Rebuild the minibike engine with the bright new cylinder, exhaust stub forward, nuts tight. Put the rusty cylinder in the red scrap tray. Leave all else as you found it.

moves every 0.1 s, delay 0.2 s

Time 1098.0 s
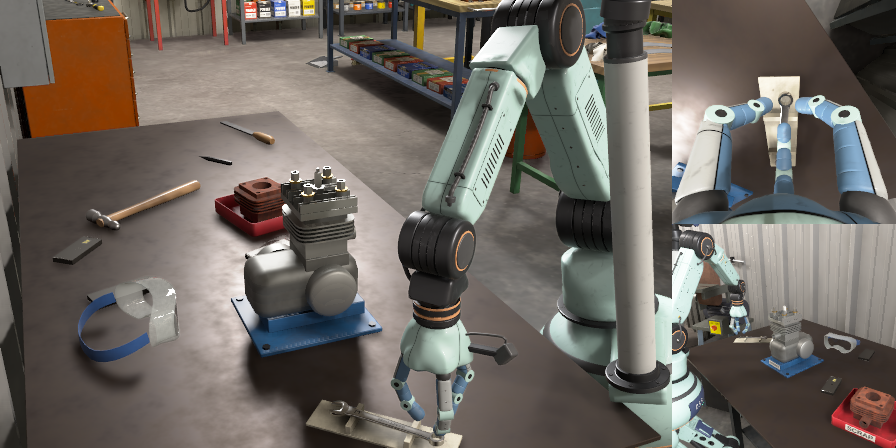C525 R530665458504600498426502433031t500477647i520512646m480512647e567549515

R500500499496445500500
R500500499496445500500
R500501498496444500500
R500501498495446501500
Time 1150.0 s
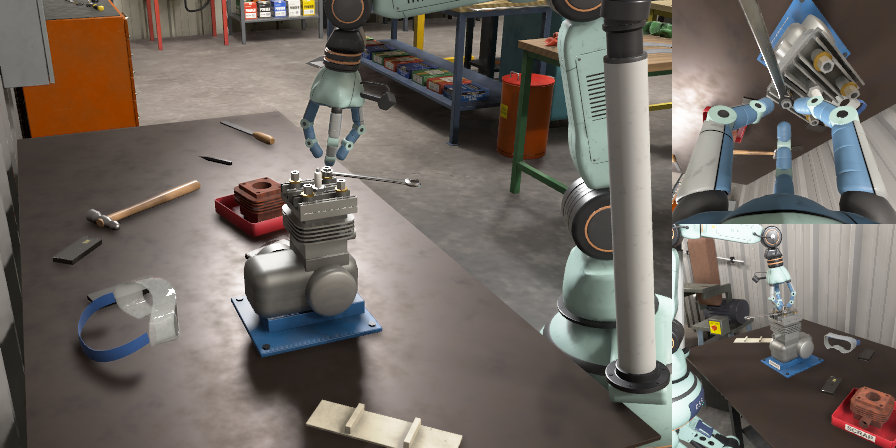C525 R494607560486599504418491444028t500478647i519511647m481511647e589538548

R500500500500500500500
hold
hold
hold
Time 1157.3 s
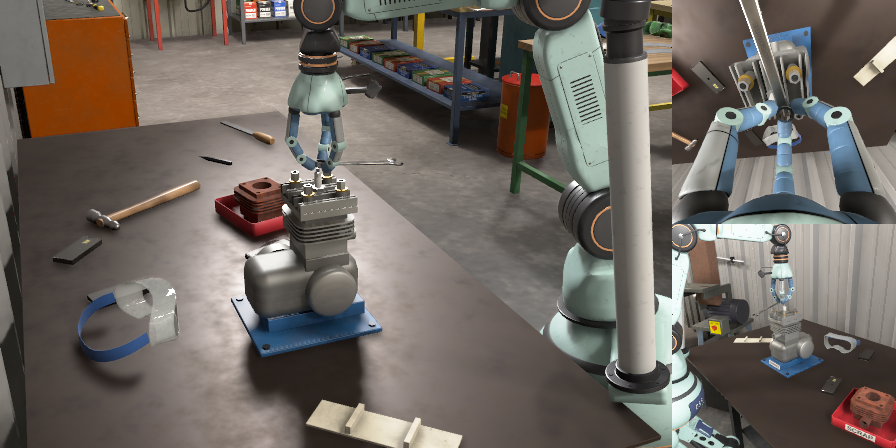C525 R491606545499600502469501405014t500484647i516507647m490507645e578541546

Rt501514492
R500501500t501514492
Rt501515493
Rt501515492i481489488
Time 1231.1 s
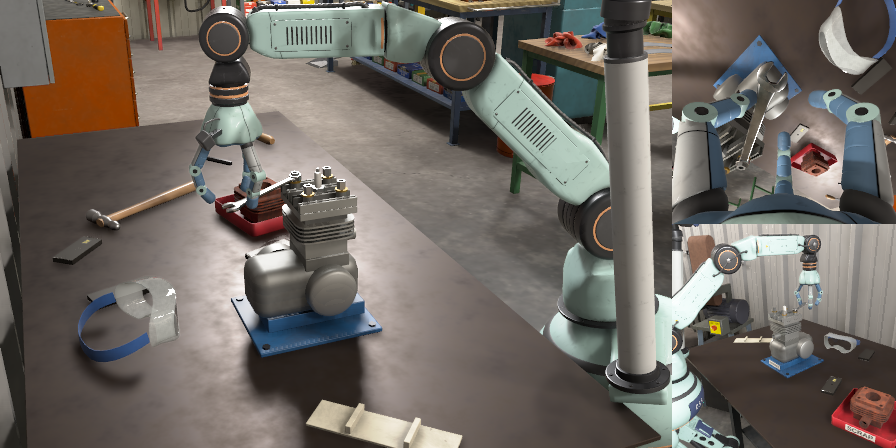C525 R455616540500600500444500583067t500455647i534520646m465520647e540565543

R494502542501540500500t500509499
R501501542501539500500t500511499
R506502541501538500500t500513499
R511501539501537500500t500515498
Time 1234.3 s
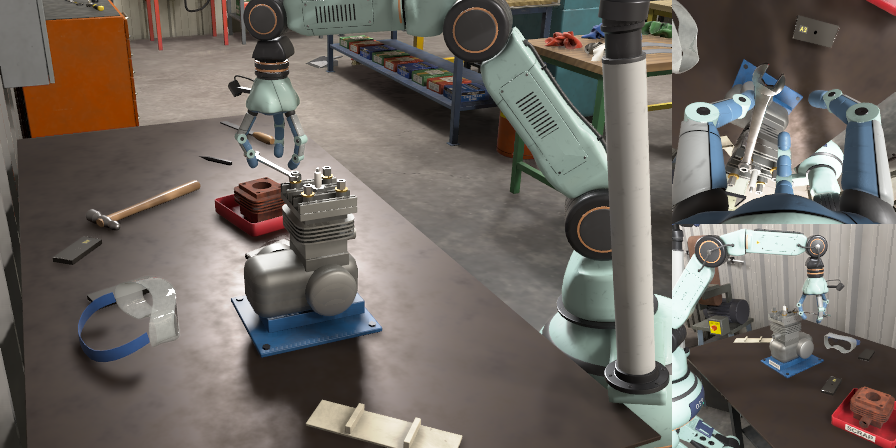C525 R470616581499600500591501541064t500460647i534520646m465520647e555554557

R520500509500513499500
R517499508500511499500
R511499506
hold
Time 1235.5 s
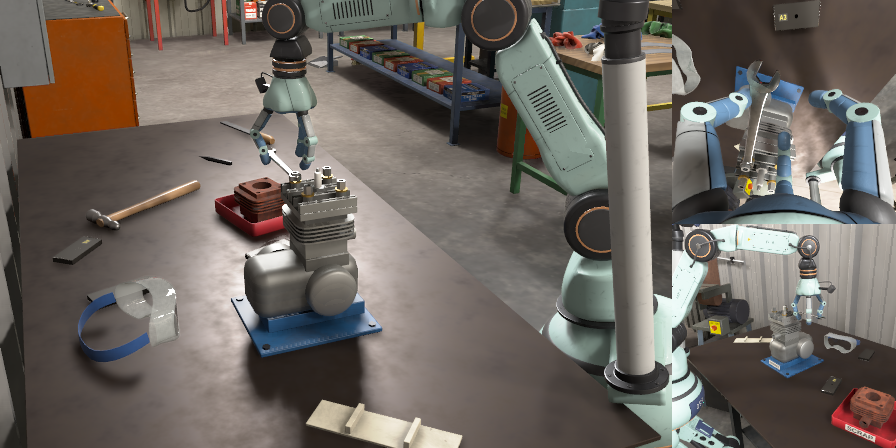C525 R477616582498600500599502515067t500456647i534520646m465520647e562549557

R509500505t500529492
R510500505500502499500t500530492
R514499505500506499500t500530492
R518499505500509500500t500531491
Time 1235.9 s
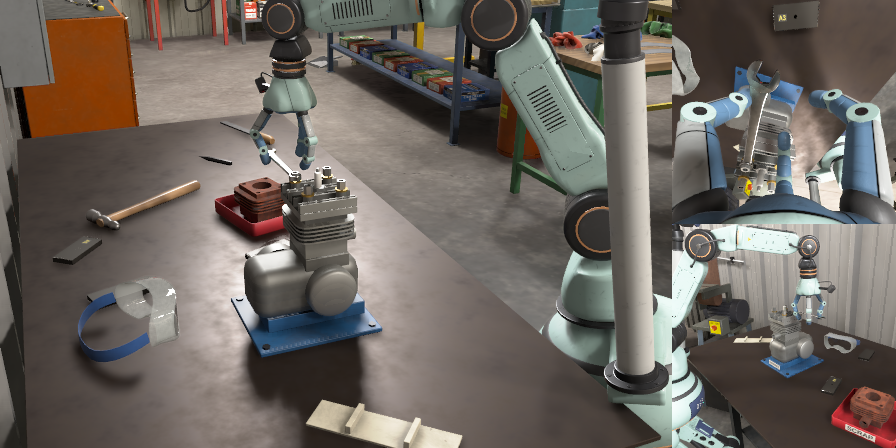C525 R477616582499600501599501515067t500456647i534520646m465520647e562549556

R518500506500507500500t500533491
R515500507500504499500t500536490
Rt500538489
hold
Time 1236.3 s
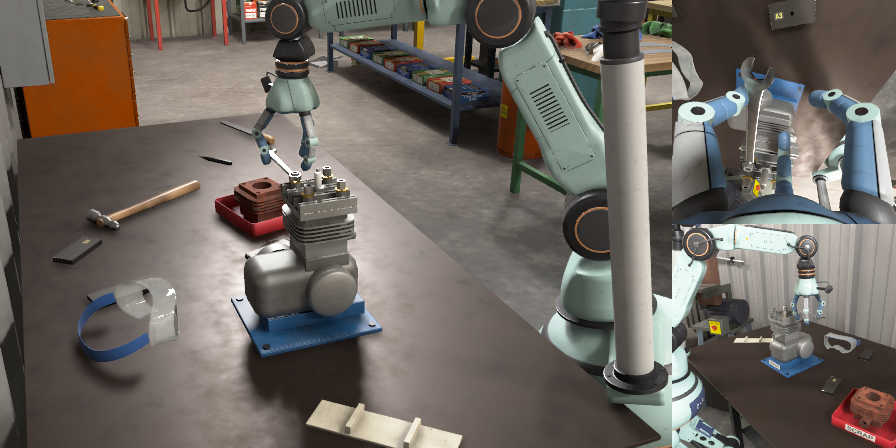C525 R479616582498600500600502508070t500451648i534520646m465520647e564548556

R514500507t500539488
hold
Rt500540487
R512500507500501499500t500520495i498498500m503498499
R505499507500494499500t500514497i489494498m511493497
R496499506501486499500t500518496i481489494m520489493
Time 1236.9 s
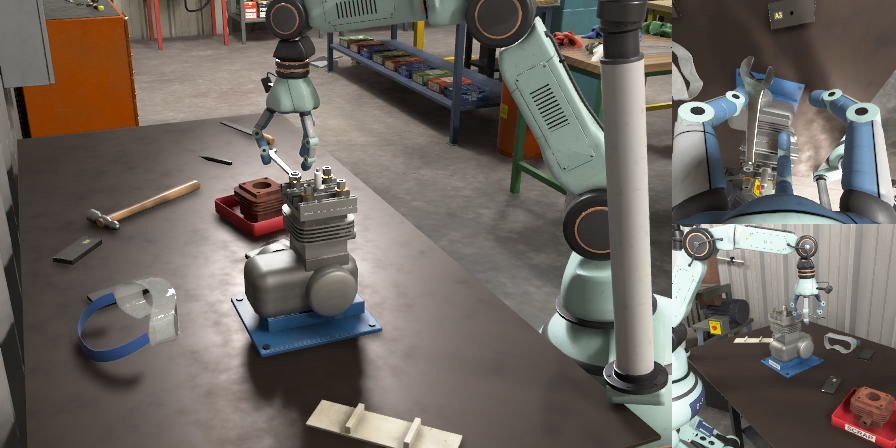C525 R479616582498600500600502508069t500452647i534520646m466520647e564548556

R488500503501481499500t500525495i476486490m524486490
R485500500500482500500t500506500i510506502m489506502
R490500499500488500500i518510505
Rt500494502
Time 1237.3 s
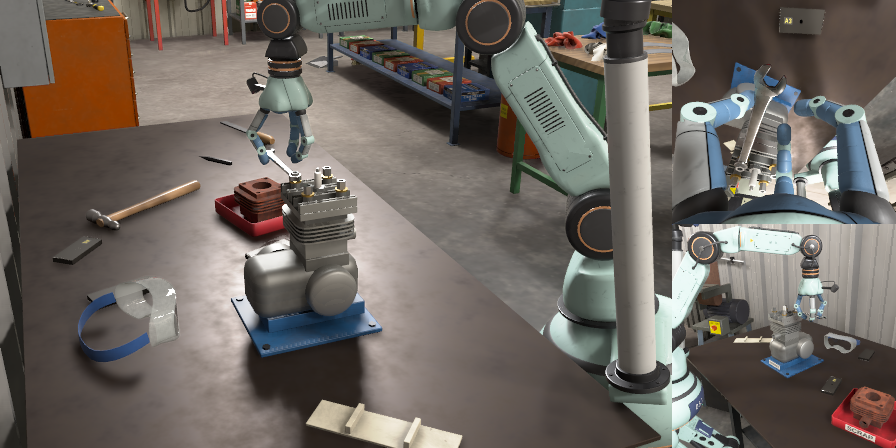C525 R474616583500600501594500533032t500464645i516509640m485509640e557552557

Rt500496501
hold
hold
hold
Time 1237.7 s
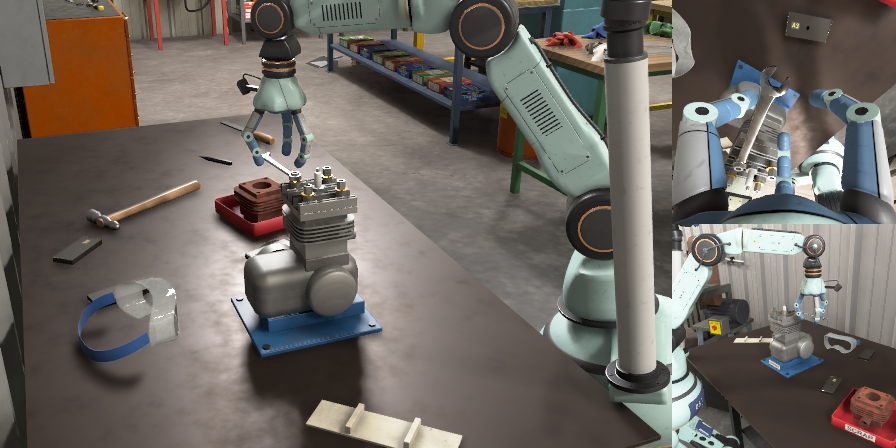C525 R473616583500600501593500536067t500458647i536520647m464520646e557553557

hold
R500493500
R500485500500499501500t500507500i495497500m505497500
R501479500498494503500t500513500i489494500m510494500
R502478500497486505500t500513500
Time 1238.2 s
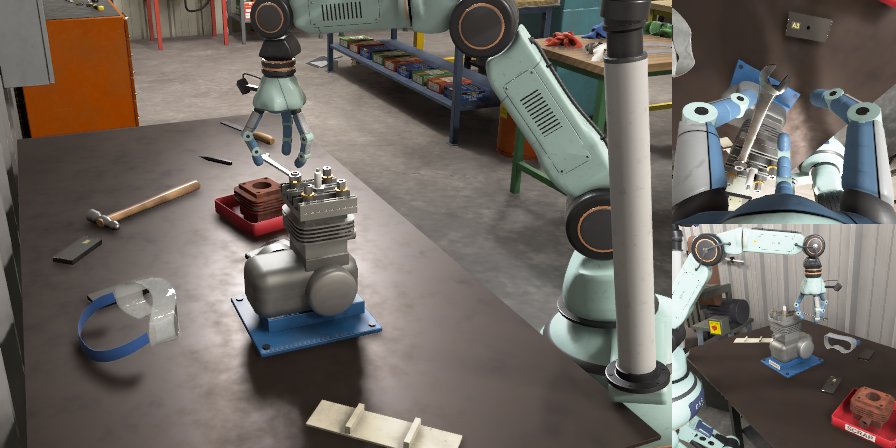C525 R473614583499600501593500537068t500458647i536521647m464521646e557552557

R503487500496477509500t500512500i489494500m510494500
R505496499495470512500t500506500i495497500m504498501
R506500500496468514500t500504500i496498500m504498501
R505500500497467516500t500503499i497498499m503499499
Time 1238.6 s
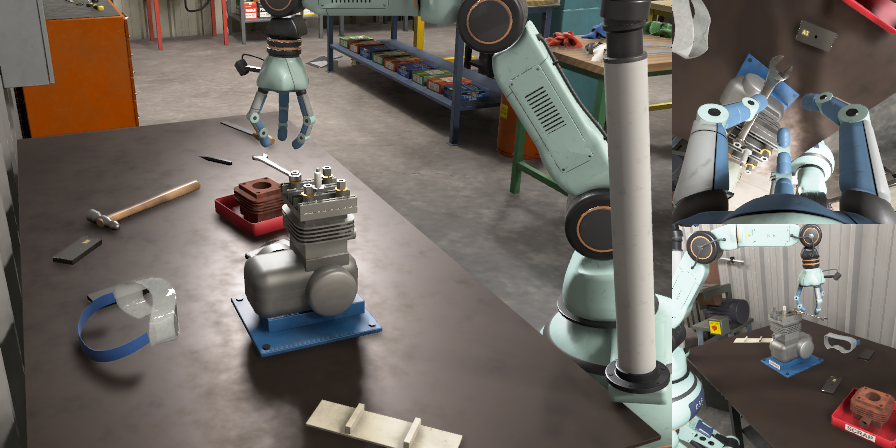C525 R474607583492600496583509555044t500471647i526515647m473515646e561550557

R505501500499467518500t500501500i499499500m503499500
R505501500500468519500
R505500500502469519500
R505500500504469520500
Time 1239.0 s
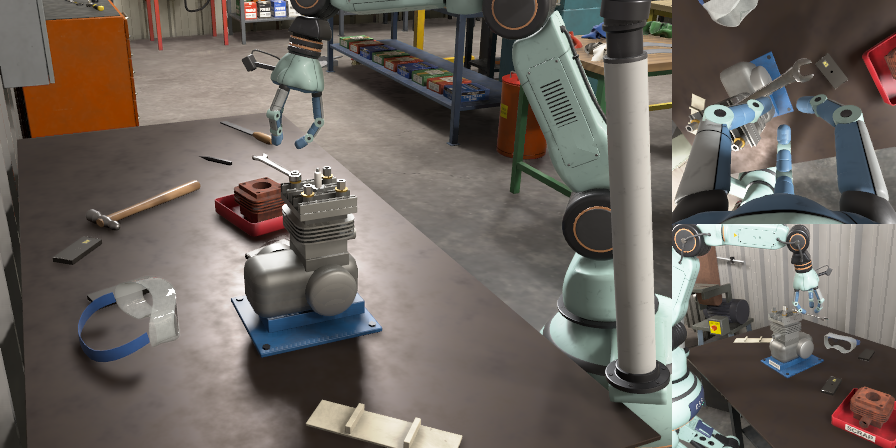C525 R476607582471594482537528589034t500476647i522512646m478513647e573544556

R505501499505469522500
R505501499506471522500
R505501500508472523500
R505501500509472524500
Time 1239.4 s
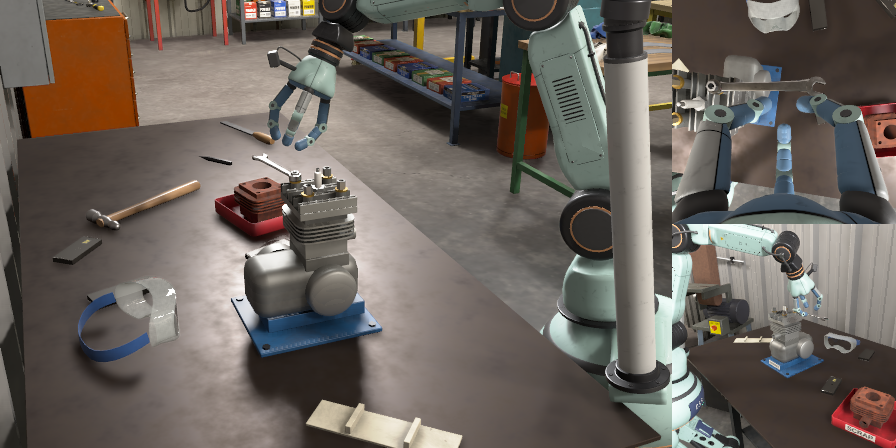C525 R477607581457586472491527596035t500475647i522513647m478513647e579541555

R505501500511474525500
R505502500512476526500
R505501500513477527500
R505501500514478527500
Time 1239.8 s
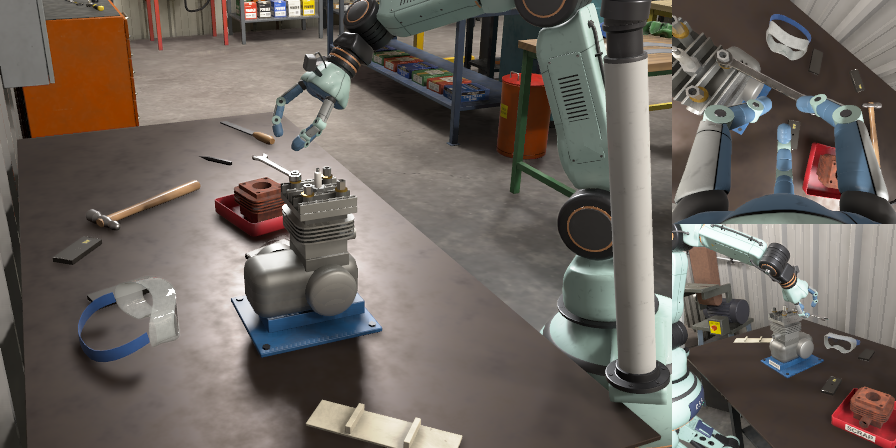C525 R479608581442572462448503585035t500475647i522513647m478513647e583540555

R505501500515480528500
R504502499515481528500
R504502499516483529500
R504502500517485530500
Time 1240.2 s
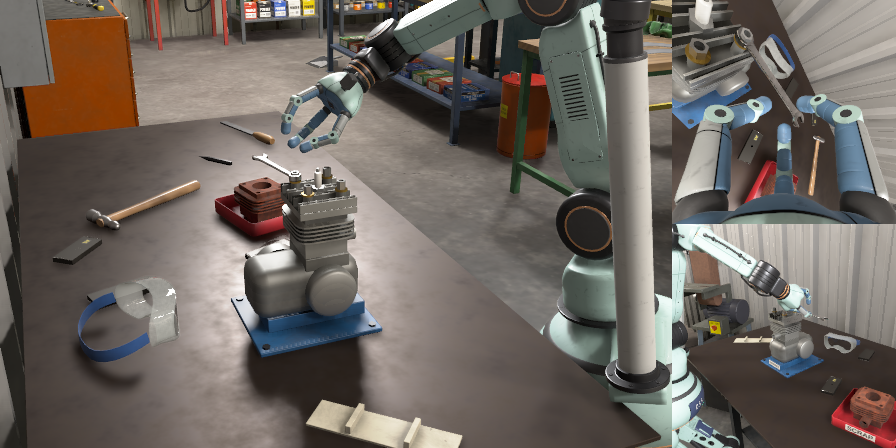C525 R481608581430555455431461561035t500475647i522513647m478513647e584540555

R505502500518487530500
R504503499518489530500
R499508496516492530500
R494514494513494530500
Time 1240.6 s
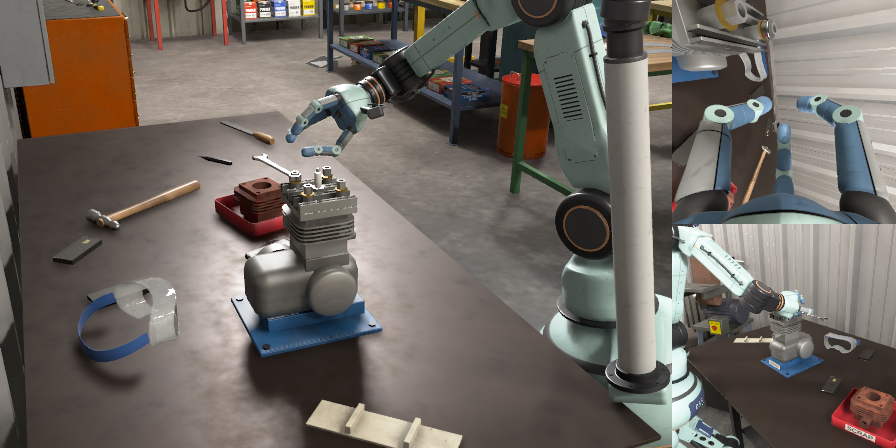C525 R483608580421534449446421530035t500475647i522513647m478513647e582541558

R491517493509496526500
R491517493506498521500
R493513494504500515500
R496509496502500509500
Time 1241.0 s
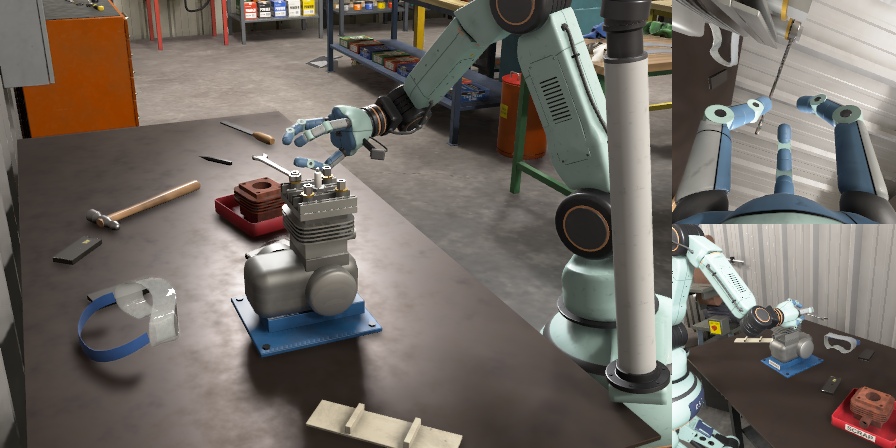C525 R481612578417511445482402509035t500475647i522513647m478513647e574545566

R498504497501500504500
hold
R500500500
hold
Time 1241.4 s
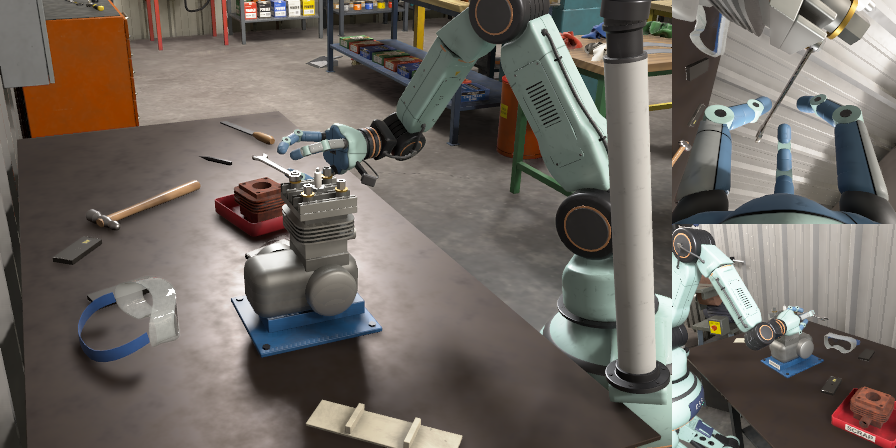C525 R478616576416500445497400505035t500475647i522513647m478513647e569549570

hold
hold
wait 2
R496500498500499501500t500502499i499500499m502499499
R492500495500498501500t500505498i494497498m506496497
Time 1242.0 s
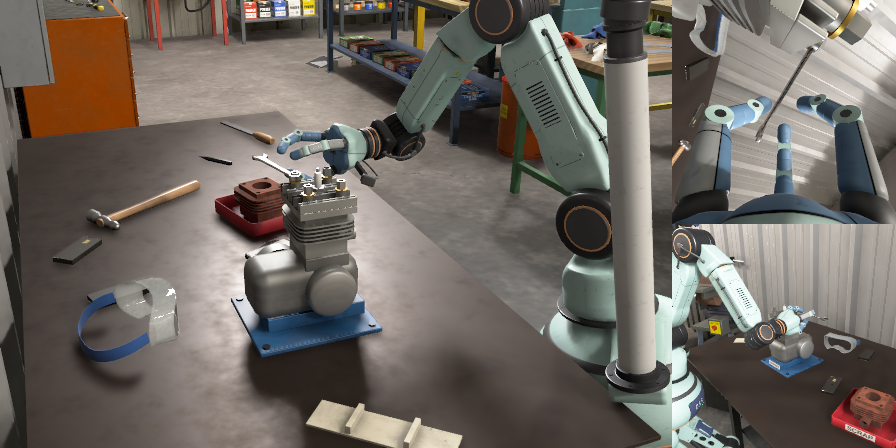C525 R478616576416500445497400505035t500475647i522513647m478513647e569549570

R489501494500497500500t500501500i499500500m501499500
R488501493500497500500t500505499i494496498m506496498
R490502493t500509497i489494495m511493495
R493502495t500499501i501500501m499501501
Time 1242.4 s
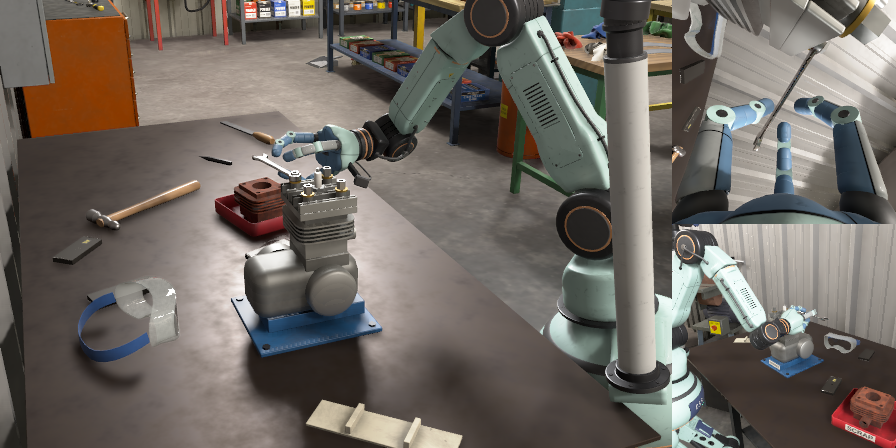C525 R475616574418499442498400504028t500478646i519511646m481511646e567550570

R496501497
Rt500493502
hold
Rt500505500i496498500m504498500
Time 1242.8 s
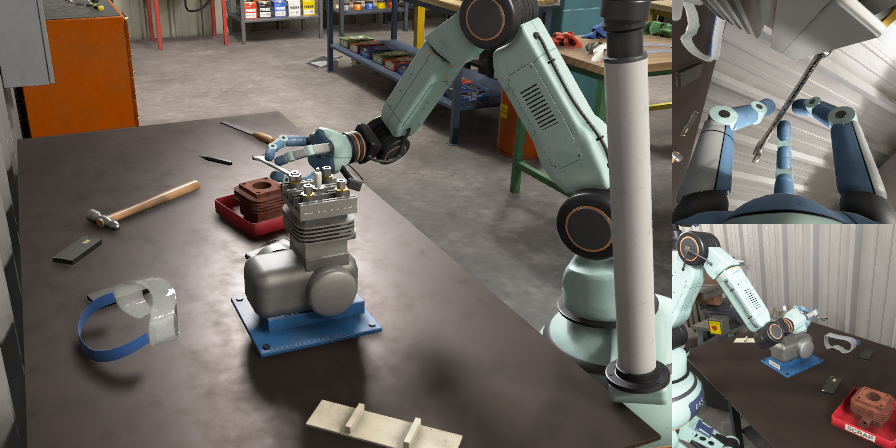C525 R472617572419499442498400504027t500478647i519511646m482511646e565551570

Rt500505500m504497500
Rt500505500m504497500
Rt500505500i496498500m504497500
Rt500505500i496498500m504497500
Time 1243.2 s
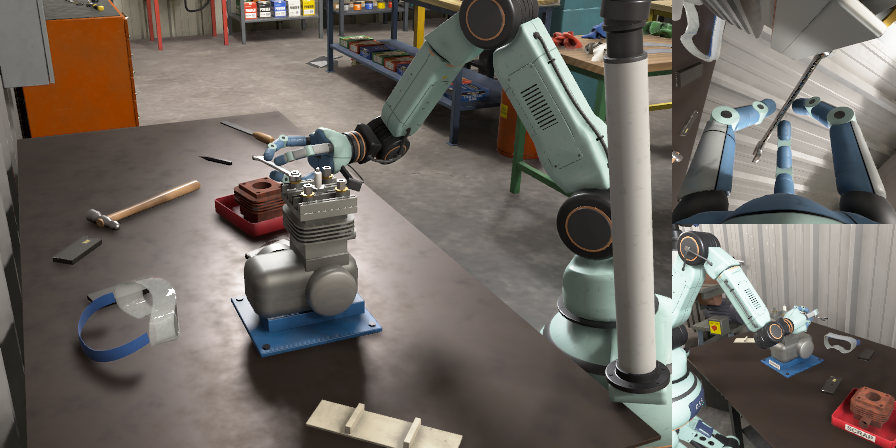C525 R472617572419499442498400504021t500482647i516509646m484509647e565551570

Rt500505500i496498500m505497500
Rt500505500i496498500m505497500
Rt500505500i496498500m505497500
Rt500499500i496498500m505497500
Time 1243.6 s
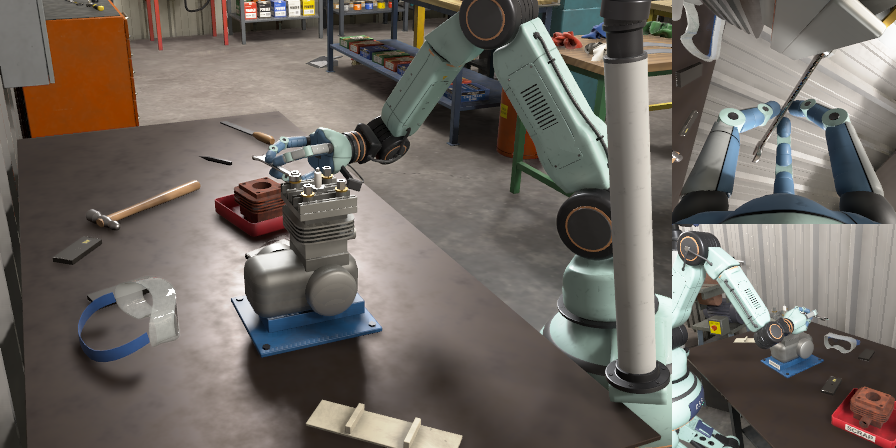C525 R472617572419499442498400504010t500487647i512507647m489506647e565551570

Rt500499499i496497500m501500499
Ri495497500m500500499
Ri495497500
Rt500503499i497497498m504497498
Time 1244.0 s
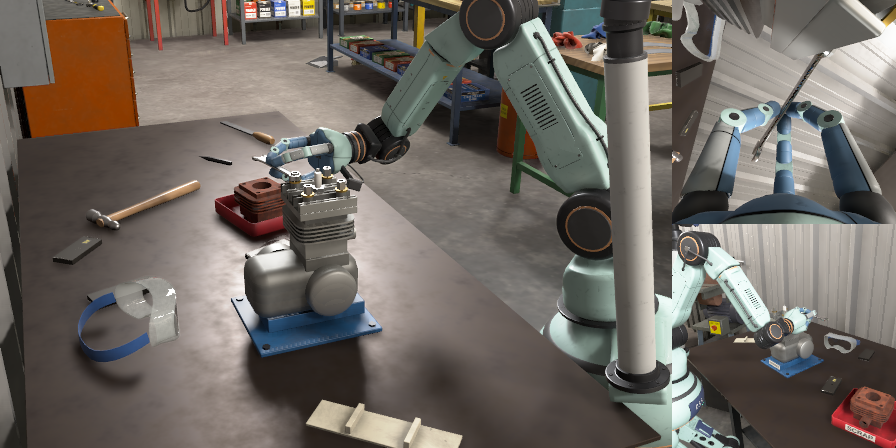C525 R472617572419499442498400504007t500486647i508505647m491505647e565551570

Rt500509496i491494493m511493494
Rt500513493i485491488m517490489
Rt500514493i483490488m517490489
Ri484490488
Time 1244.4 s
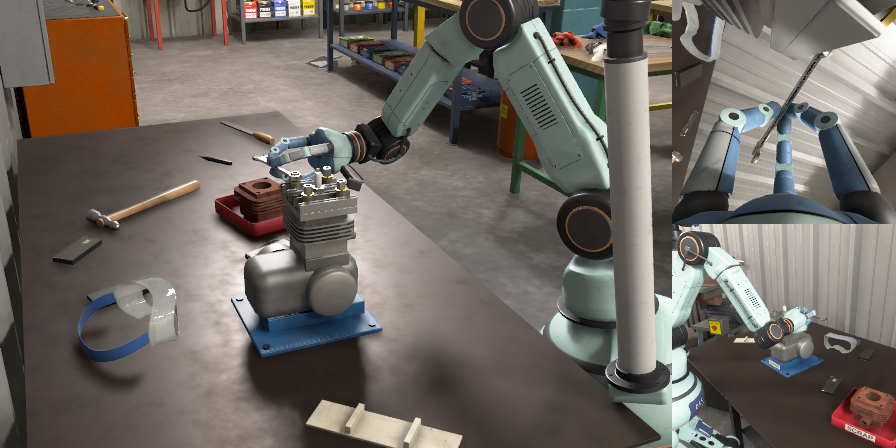C525 R472617572419499442498400504002t500488646i506504646m494504646e565551570

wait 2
R501498501502500501500
R501495501505500502500
R501494500505500502500
R500494500503500502500
R500495500
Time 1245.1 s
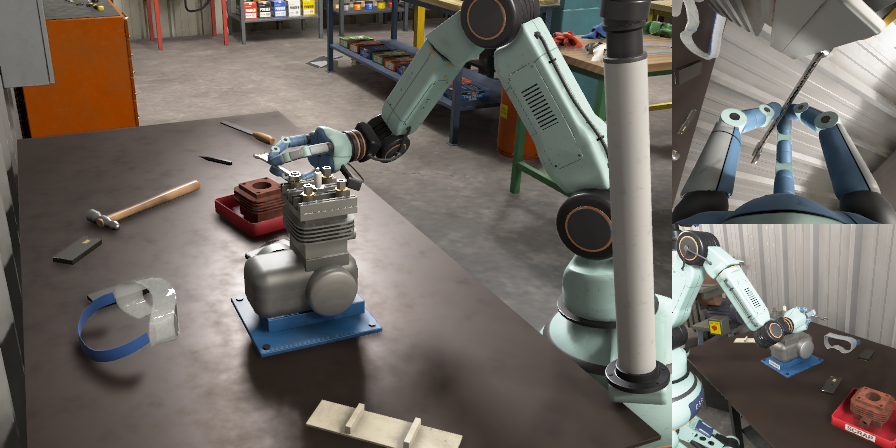C525 R472616572419500442499400501001t500489646i506504646m494504645e565551570

R500495500
R500497500
hold
hold
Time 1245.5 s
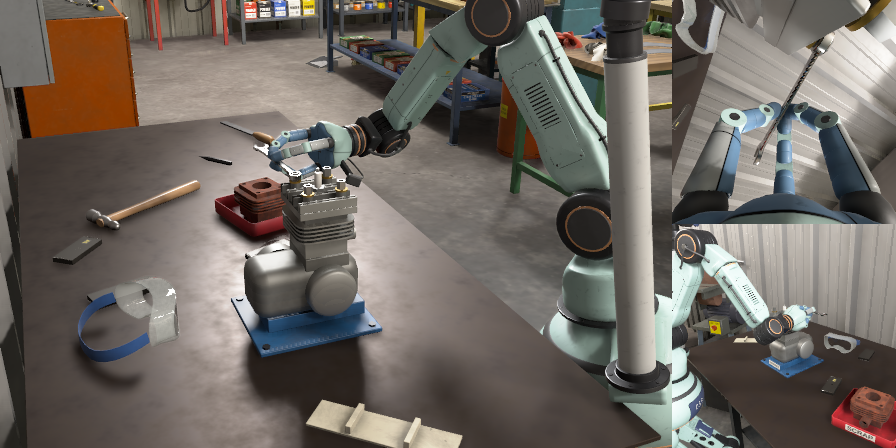C525 R472614572419500442501400498001t500488646i506503646m494504645e567550569

hold
hold
R501499500497500499500
R501499500494499497500
R500500500493499496500
